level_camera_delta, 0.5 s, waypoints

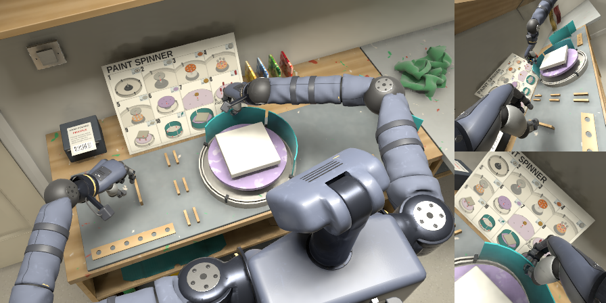R -16 1074 915, -7 100 5, -53 -8 85, 1, tips 17 42 122, 21 60 124, 4 56 122, -10 40 66, -21 39 60. L -294 1009 607, 13 97 21, -52 25 -82, 10, tips 15 -30 124, 15 -66 126, 6 -44 74, -10 -40 66, -21 -39 60. Base. Camera 1199, -2 82 58, 100 3 0

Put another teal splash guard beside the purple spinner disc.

R508471500500503500512t499490502i502502501m501505502r500500500l500500500 L500500500500500500501t500500500i500500500m500500500r500500499l500500500 B500500500
